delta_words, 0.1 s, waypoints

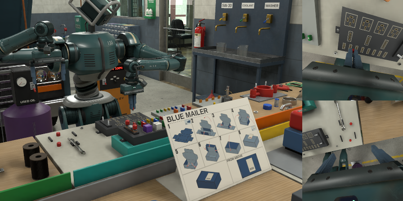R -431 306 1320, 0 100 -1, -84 0 -54, 110. L -95 501 1541, 1 100 0, -84 1 -54, 4. Base. Camera 1431, 0 29 96, 100 0 0

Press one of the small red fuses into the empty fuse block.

R right 0 tipaway 0 L left 25 near 17 tipaway 0 close 4 B500500500
